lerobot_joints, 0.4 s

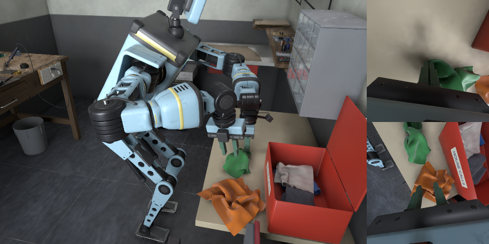R joints 101 90 -63 123 -86 81 -46, 420 -412 161, 20 14 -97, 97 -19 17, 28. L joints 114 -16 -99 63 83 -75 -98, 484 -176 24, 7 -8 -99, 3 -100 8, 1. Torso joints 339. Base. Camera 430 -1146 672, -19 85 -49, 97 22 0
{"right_j1.pos": 101.0, "right_j2.pos": 89.9, "right_j3.pos": -63.0, "right_j4.pos": 123.1, "right_j5.pos": -86.1, "right_j6.pos": 80.8, "right_j7.pos": -46.5, "right_grip.pos": 26, "left_j1.pos": 114.0, "left_j2.pos": -15.7, "left_j3.pos": -99.0, "left_j4.pos": 63.0, "left_j5.pos": 82.9, "left_j6.pos": -75.2, "left_j7.pos": -98.0, "left_grip.pos": 1, "t1.pos": 338.6, "forward.pos": 0.0, "left.pos": 0.0, "turn_left.pos": 0.0}

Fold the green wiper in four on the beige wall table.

{"right_j1.pos": 101.2, "right_j2.pos": 89.9, "right_j3.pos": -62.9, "right_j4.pos": 123.1, "right_j5.pos": -85.9, "right_j6.pos": 81.1, "right_j7.pos": -46.4, "right_grip.pos": 26, "left_j1.pos": 120.5, "left_j2.pos": -11.6, "left_j3.pos": -96.6, "left_j4.pos": 69.6, "left_j5.pos": 86.7, "left_j6.pos": -81.9, "left_j7.pos": -88.5, "left_grip.pos": 2, "t1.pos": 337.1, "forward.pos": -0.2, "left.pos": 0.0, "turn_left.pos": 0.0}
